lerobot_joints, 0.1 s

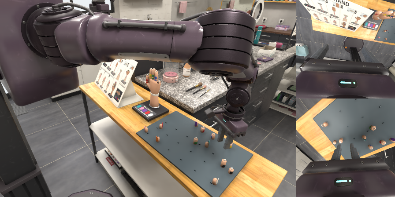R joints 99 65 -125 79 -63 9 -46, 472 -475 961, 0 0 -100, 49 87 0, 28. L joints 154 40 -136 108 -79 43 143, 442 243 1279, 0 0 -100, 0 -100 0, 110. Torso joints 859. Base. Camera -78 -618 1437, 61 61 -51, 71 -71 1
{"right_j1.pos": 98.7, "right_j2.pos": 65.3, "right_j3.pos": -125.5, "right_j4.pos": 79.3, "right_j5.pos": -63.5, "right_j6.pos": 8.5, "right_j7.pos": -45.7, "right_grip.pos": 26, "left_j1.pos": 154.2, "left_j2.pos": 39.9, "left_j3.pos": -136.1, "left_j4.pos": 108.4, "left_j5.pos": -79.2, "left_j6.pos": 43.0, "left_j7.pos": 143.0, "left_grip.pos": 100, "t1.pos": 858.7, "forward.pos": 0.0, "left.pos": 0.0, "turn_left.pos": 0.0}

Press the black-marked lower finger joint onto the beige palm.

{"right_j1.pos": 92.6, "right_j2.pos": 65.5, "right_j3.pos": -122.7, "right_j4.pos": 74.5, "right_j5.pos": -60.9, "right_j6.pos": 8.8, "right_j7.pos": -53.5, "right_grip.pos": 26, "left_j1.pos": 153.9, "left_j2.pos": 40.1, "left_j3.pos": -136.0, "left_j4.pos": 108.4, "left_j5.pos": -79.3, "left_j6.pos": 42.7, "left_j7.pos": 142.9, "left_grip.pos": 100, "t1.pos": 859.8, "forward.pos": 0.0, "left.pos": 0.0, "turn_left.pos": 0.0}
